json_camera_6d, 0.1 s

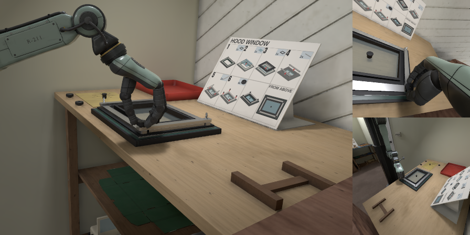R -86 3 828, -5 96 27, 99 3 10, 19, tips 14 36 148, 28 74 150, 5 74 149, -16 70 145. Base. Camera 283, 5 -96 -26
{"arm": {"position": [-0.086, 0.003, 0.828], "rotation": [-0.085, -0.271, 0.959, 0.995, 0.030, 0.096], "gripper": 0.019, "thumb": [0.014, 0.036, 0.148], "index": [0.028, 0.074, 0.150], "middle": [0.005, 0.074, 0.149], "ring": [-0.016, 0.070, 0.145]}, "base": [0.000, 0.000, 0.000]}

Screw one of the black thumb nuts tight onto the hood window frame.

{"arm": {"position": [-0.085, 0.003, 0.828], "rotation": [0.079, -0.254, 0.964, 0.995, 0.072, -0.062], "gripper": 0.004, "thumb": [0.026, 0.056, 0.142], "index": [0.027, 0.063, 0.146], "middle": [0.006, 0.068, 0.147], "ring": [-0.016, 0.070, 0.145]}, "base": [0.000, 0.000, 0.000]}
